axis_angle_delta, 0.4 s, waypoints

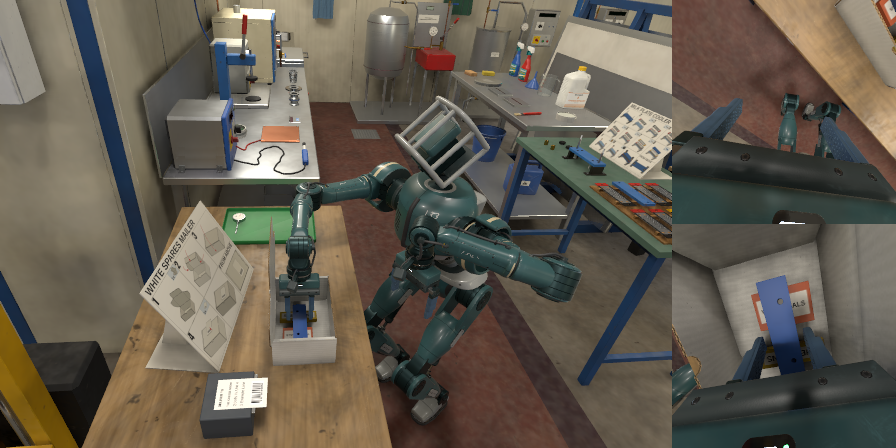R 565 16 854, 12 21 -97, 87 -50 0, 52. L 369 241 994, 0 0 -100, 0 -100 0, 110. Base. Camera 1006 744 1721, -51 -67 -55, -81 58 5

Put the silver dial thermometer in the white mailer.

right position: -3.8 -4.3 7.2; rotation: -0.83 0.48 -0.30 1.2; gripper: 6.7
left position: 0.0 0.0 0.0
base: 0.0 0.0 0.0
